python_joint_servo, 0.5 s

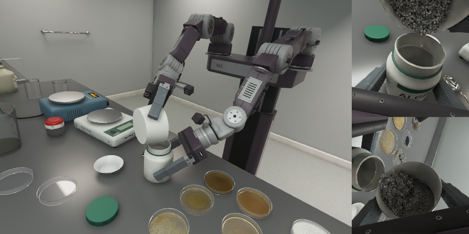R joints -13 79 51 129 22 -70, 752 52 173, 77 48 -42, 14 51 85, 99. L joints -1 94 43 107 30 50, 719 55 36, 69 -48 -54, -57 -82 0, 82. Torso joints 830. Camera 1044 394 408, -69 -59 -41, -68 73 8
right.servo_j([-0.229, 1.377, 0.891, 2.247, 0.386, -1.225])
right.gripper.move(0.099)
left.servo_j([-0.014, 1.647, 0.754, 1.872, 0.517, 0.878])
left.gripper.move(0.082)
torso.move(0.830)

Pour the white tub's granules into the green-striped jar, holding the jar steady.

right.servo_j([-0.223, 1.386, 0.894, 2.258, 0.419, -1.266])
right.gripper.move(0.096)
left.servo_j([-0.014, 1.648, 0.752, 1.869, 0.516, 0.882])
left.gripper.move(0.079)
